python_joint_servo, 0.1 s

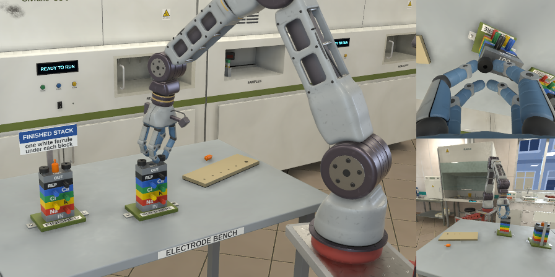R joints 47 24 108 1 40 -90, 662 -400 157, 10 -10 -99, 74 67 1, 19, tips 19 -17 147, 18 17 146, -18 9 143, -18 -9 143. Torso joints 398. Base. Camera 900 1036 699, -24 -91 -32, -97 25 3
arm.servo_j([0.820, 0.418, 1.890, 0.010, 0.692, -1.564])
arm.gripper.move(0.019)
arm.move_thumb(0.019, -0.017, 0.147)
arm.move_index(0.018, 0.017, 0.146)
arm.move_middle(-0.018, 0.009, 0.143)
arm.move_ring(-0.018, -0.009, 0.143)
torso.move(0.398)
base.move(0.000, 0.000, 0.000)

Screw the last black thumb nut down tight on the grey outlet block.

arm.servo_j([0.803, 0.418, 1.891, -0.087, 0.705, -1.032])
arm.gripper.move(0.004)
arm.move_thumb(0.019, -0.001, 0.141)
arm.move_index(0.018, -0.003, 0.138)
arm.move_middle(-0.018, -0.001, 0.139)
arm.move_ring(-0.018, 0.001, 0.139)
